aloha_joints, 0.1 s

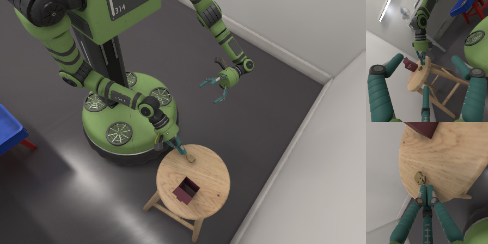R joints -15 -3 -19 98 -30 -38 -120, 450 -98 470, 76 0 -65, -32 -87 -38, 3. L joints 22 29 -31 44 122 -100 33, 374 155 551, -21 -98 -7, -89 22 -41, 102. Torso joints 513. Camera 590 -385 1270, -25 43 -87, 77 63 9
[0.386, 0.512, -0.539, 0.769, 2.126, -1.751, 0.581, 1.00, -0.269, -0.046, -0.332, 1.712, -0.526, -0.667, -2.089, 0.03, 0.513]

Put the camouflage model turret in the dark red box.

[0.386, 0.512, -0.539, 0.770, 2.126, -1.750, 0.582, 1.00, -0.271, -0.044, -0.333, 1.728, -0.518, -0.678, -2.099, 0.00, 0.513]
